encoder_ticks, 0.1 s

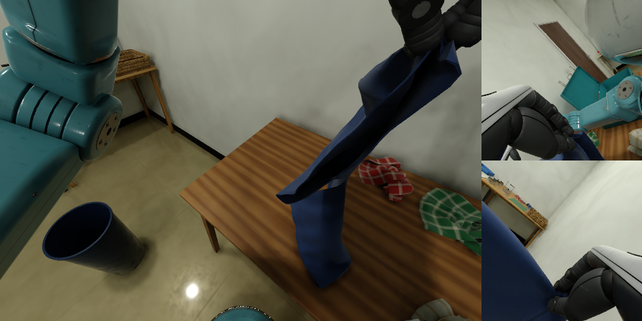R joints 76 55 -7 81 78 -94 -19, 561 -435 430, 30 17 -94, 83 44 34, 0, tips 15 37 124, 21 49 125, 4 50 125. L joints 103 -7 -33 97 97 -83 6, 276 -132 547, -10 -41 -91, 22 88 -42, 0, tips 14 -39 125, 21 -54 125, 5 -54 125. Torso joints 266. Base. Head -6 46. Camera 168 -8 561, 69 -7 -72, -10 -100 0
2909,2671,1974,2964,2941,984,1835,0,15,37,124,21,49,125,4,50,125,3224,1966,1669,3152,3155,1103,2120,0,14,-39,125,21,-54,125,5,-54,125,266,0,0,2048,1984,2570

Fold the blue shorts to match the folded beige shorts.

2905,2674,1977,2967,2942,985,1835,0,19,68,110,18,30,115,5,41,120,3226,1966,1670,3155,3156,1103,2123,0,19,-70,109,19,-35,116,5,-44,120,266,14,3,2047,1985,2569
